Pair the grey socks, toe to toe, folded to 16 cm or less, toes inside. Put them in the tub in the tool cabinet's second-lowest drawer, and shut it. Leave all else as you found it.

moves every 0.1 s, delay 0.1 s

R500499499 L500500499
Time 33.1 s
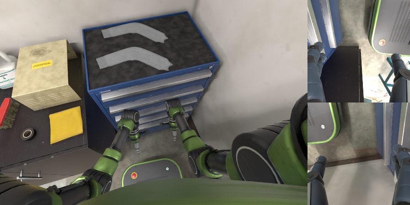C563 R528744324500600500482500598126t500425646i512574647m488574647e546657263 L470737304500600500518500402126t500575645i512426647m488426647e443657242

R500499497
R502499493
R503500490 L500499500
R503500488
R502500491
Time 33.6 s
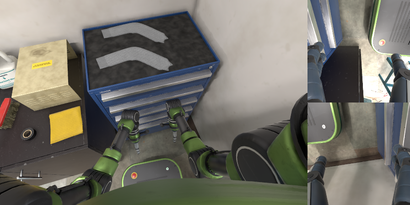C563 R528744322500600500482500598126t500425646i512574647m488574647e547657262 L470738304500600500518500402126t500575645i512426647m488426647e443657242

hold
hold
hold
R500499499 L500499499
R500495499e500496500 L500495499e500496500
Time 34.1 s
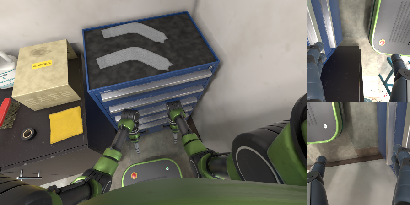C563 R529744320500600500482500598126t500425646i512574647m488574647e547657260 L470737304500600500518500402126t500575645i512426647m488426647e443657242

R500488499e500489500 L500488499e500489500
R500479499e500481500 L500480499e500481500
R500472499e500476499 L500472499e500476499
R500469499e501474498 L500469499e500474499
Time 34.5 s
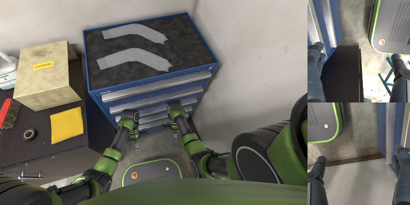C563 R529743320500600500482500598126t500425646i512574647m488574647e547657259 L470737304500600500518500402126t500575645i512426647m488426647e443657242

R500469499e501474498 L500469500e500474499
R500471499e500473500 L500472500e500473500
R500472500e500473501 L500472499e500473501
R500472500e500473501 L500472499e500473500
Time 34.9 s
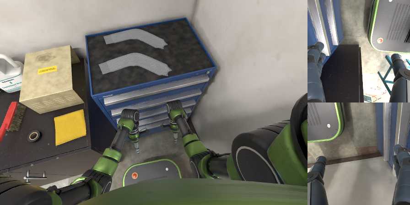C563 R529742320500600500482500598126t500425646i512574647m488574647e548657259 L470736304500600500518500402126t500575645i512426647m488426647e443657241

R500473500e500473501 L500472499e500473500
R500473499e500473500 L500473499e500473501
R500473499e500473500 L500474499e500473501
R500475499e500473502 L500476499e500473501
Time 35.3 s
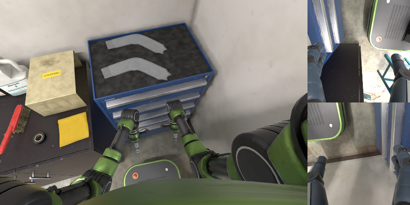C563 R529742320500600500482500598126t500425646i512574647m488574647e548657259 L470736304500600500518500402126t500575645i512426647m488426647e443657241

R500482499e499476503 L500482500e501476502
Re499485503 Le501485502
hold
hold
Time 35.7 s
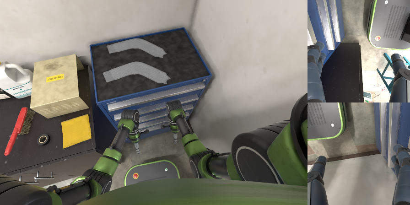C563 R529744320500600500482500598126t500425646i512574647m488574647e547657260 L470737304500600500518500402126t500575645i512426647m488426647e443657242

hold
R500498499
hold
R500498500501500500500t500505500i500495500m500495500 L500498499t500495500i500505500m500505500
R500495501503502499500t500512500i500488500m500488500 L501494501502498502500t500488500i500512500m500512500
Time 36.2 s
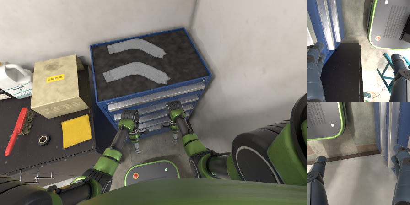C563 R529744320500600500482500598126t500425646i512574647m488574647e547657259 L470737304500600500518500402126t500575645i512426647m488426647e443657242

R499490503505504498500t500511500i500489500m500489500 L502487503505495503500t500488500i500512500m500512500
R499481507509507497500t500511499i500490499m500490499 L503476507509490505500t500489500i500511500m500511500
R498472510514511496500t500511499i500490499m500490499 L505464510513485507500t500489500i500511500m500511500
R499459514520516496500t500511500i500489500m500489500 L507451513517479508500t500489500i500511500m500511500
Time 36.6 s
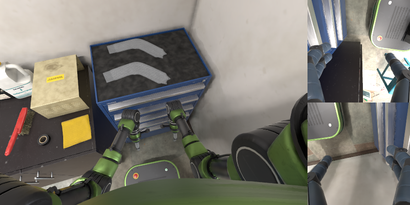C563 R529741321502600505486495599105t500438646i512560647m488560647e548657257 L470734305497600505523505403105t500562646i512440647m488440647e443657239

R498448517524521496500t500512500i500488500m500488500 L509439515520476507500t500489500i500511500m500511500
R498436520526525497500t500513500i500487500m500487500 L508430516521473505500t500489500i500511500m500511500
R498429521527528499500t500512500i500488500m500488500 L507425517521473502500t500489500i500511500m500511500
R499424521526530502500t500503500i500497500m500497500 L505424517521473499500t500499500i500500499m500500499
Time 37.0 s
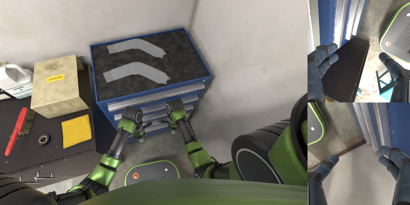C563 R528725327511595529507470595075t500453645i512546647m488546647e551657247 L473715311484596524546528416078t500548646i512453647m488453647e440657233

R500423520525532504500t500512498i500491499m500491499 L503425518520475496500t500493499i500506499m500506499
R501423519524533507500t500503500i500498500m500498500 L500429519519476494500t500496500i500504500m500504500
R501425518522534509500t500512498i500490499m500490499 L497433521517477493500i500505500m500505500
R502429517520535512500t500498501i500500501m500500501 L494439525516478492500t500492499i500506500m500506500
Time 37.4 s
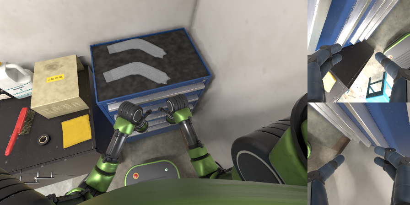C563 R528699335523584550540446574056t500464645i512537646m488537646e554656241 L474689318477589540569543443063t500540645i512460646m488460646e439657231

R502434517518535514500 L491444529515478492500t500483497i500513499m500513499
R501440517516535516500 L488451534514478491500t500495499i500504500m500504500
R500446518514535518500i500501500m500501500 L485457539512478491500t500506501i500497501m500497501
R498454521512535519500 L482463545510477491500i500494501m500494501
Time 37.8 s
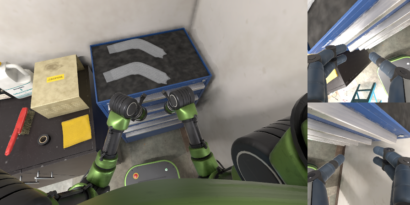C563 R529675341532576556573442537056t500463646i512537647m488537647e553657244 L471669328474583549585543471042t500528644i512469646m488469646e442657236

R497461524509535520500 L480469551509475491500
R495469529507534521500 L477475557507472490500
R493475533505534523500 L475481561506470489500
R491482538502534523500 L472486566504469488500
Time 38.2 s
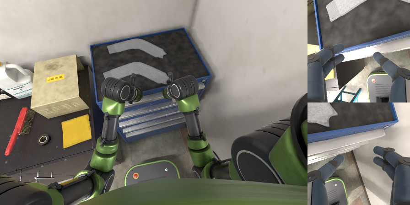C563 R528661350537578550591460496057t500462646i512537647m488537647e549657253 L464658345469582549594534502057t500538646i512464647m488464647e445656250

R489486543500533524500 L470491569502467487500
R487492548498532523500 L468495571500466485500
R487495552497530523500 L468499571499464483500
R487498553496529521500 L468502569498464481500
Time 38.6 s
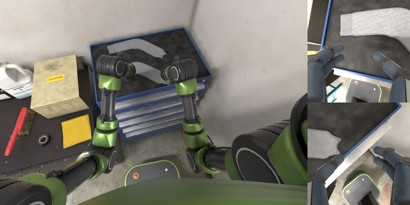C563 R525656364531588537590486459057t500462646i512537647m488537647e544656269 L454654368465586537590520539057t500538646i512464647m488464647e446650269

R488500554495527520500 L470504566498464480500
R490502553494526519500 L472505562497464480500
R491503553493524518500 L474506557497465479500
R493504550493523517500 L477506552497466479500
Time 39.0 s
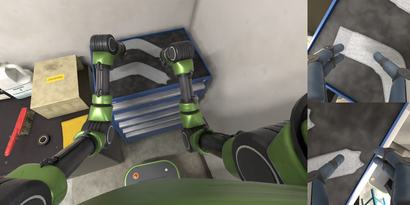C563 R520657382518596522573502431057t500462646i512537647m488537647e541651287 L444656391473594520568504574057t500538646i512464647m488464647e443639288

R494505547493521515500 L479506546498468479500
R495504540494518513500 L483505538498472482500
R496503532495514510500 L487505530498477485500
R498502522496510508500 L491503521499483489500
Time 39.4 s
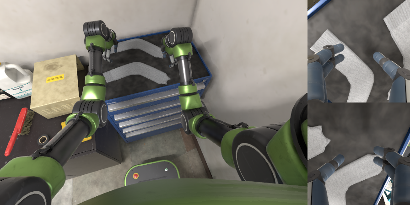C563 R518658398504599510551507414057t500462646i512537647m488537647e540643301 L437658407491599509534495594057t500538646i512464647m488464647e439627302

R499501514498507505500 L495502513500488492500
R500501507
L499500501
hold
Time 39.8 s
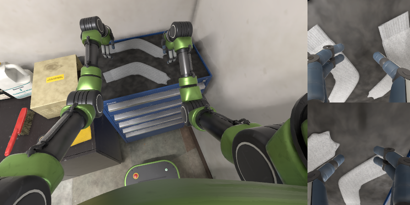C563 R517659405497600506542506409057t500462646i512537647m488537647e540639307 L435659413501600507517493598057t500538646i512464647m488464647e436621307

R500499499500500500500 L500500499500500500500
hold
hold
L500499498
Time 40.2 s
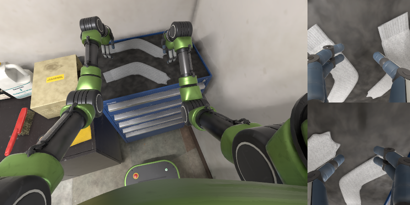C563 R517659405497600506542507409057t500462646i512537647m488537647e540639307 L435659414501600507517493598057t500538646i512464647m488464647e436620307

R500499498
R500498497
hold
hold
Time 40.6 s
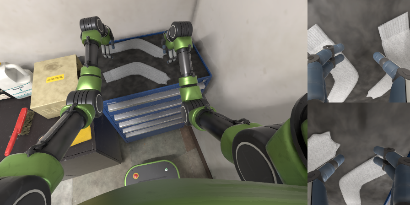C563 R517659405497600506542506409057t500462646i512537647m488537647e540639307 L435659414501600507517493598057t500538646i512464647m488464647e436621307

hold
B501500500
B508501500
B519502500
B531503500
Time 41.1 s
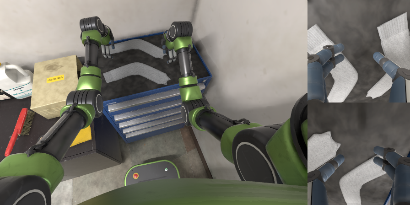C563 R517659406497600506542507409057t500462646i512537647m488537647e539639308 L435659414501600507517493598057t500538646i512464647m488464647e436621308

B538503500
R498502503 B540503500
B535503500
B526503500
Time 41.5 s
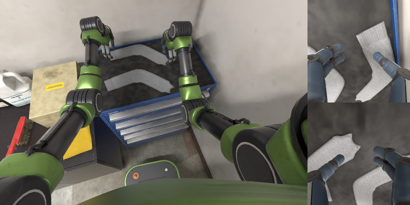C563 R517660405498600506542506409057t500462646i512537647m488537647e540639305 L435660414501600506517494598057t500538646i512464647m488464647e437620305

B513502500
hold
hold
hold
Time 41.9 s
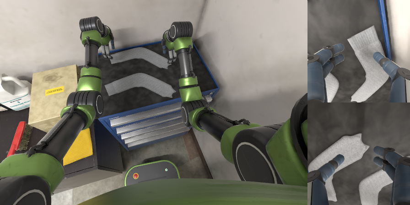C563 R517659404497600506542507409057t500462646i512537647m488537647e540640306 L435659413501600507517493598057t500538646i512464647m488464647e437621306

hold
hold
hold
hold
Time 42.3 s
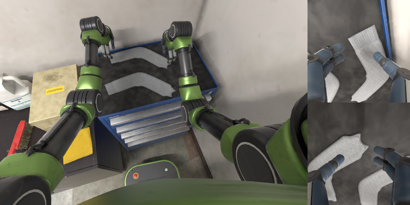C563 R517659405497600506542506409057t500462646i512537647m488537647e539639307 L435659414501600507517493598057t500538646i512464647m488464647e436620307

hold
hold
hold
hold
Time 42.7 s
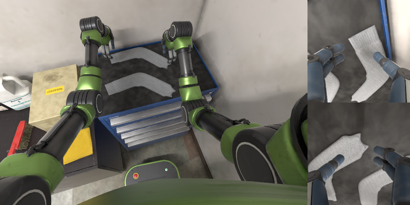C563 R517659405497600506542507409057t500462646i512537647m488537647e540639307 L435659414501600507517493598057t500538646i512464647m488464647e436621307

hold
R500507499500499500500 L499507498
R499515498500497500500 L499515497
R499528497500494500500 L498527495500499500500
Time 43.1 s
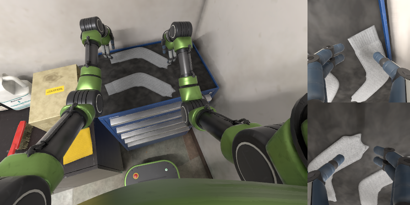C563 R517660405497600506542506410057t500462646i512537647m488537647e540639307 L435660413501600507517493598057t500538646i512464647m488464647e436621307

R499534497500493500500 L497534496
R499536498500494500500 L497535496
R499531499500496500500 L498531497500499500500
R500522499 L499522498
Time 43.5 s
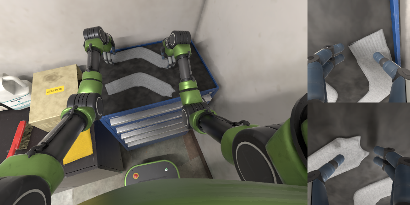C563 R516672404497600505549506413057t500462646i512537647m488537647e540641304 L434672413501600506516493599057t500538646i512464647m488464647e436623305

R500514499 L500514499
R500507498
R500507499 Li500499500m500499500
hold
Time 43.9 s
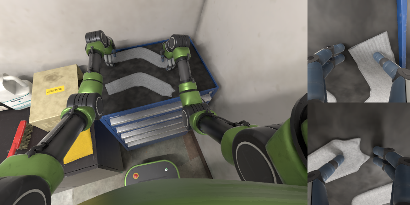C563 R516675406497600506550506413056t500462646i512535646m488535646e540642305 L434675414501600507515493599056t500538646i512465646m488464646e436623307

Ri500502501m500502501
Ri500502501m500502501 Li500498501m500498501
Ri500502501m500502501 Li500498501
R500504499501500501500 L500505498
R500502499t500504500i500497501m500497501 L500503498t500496500i500503501m500503501
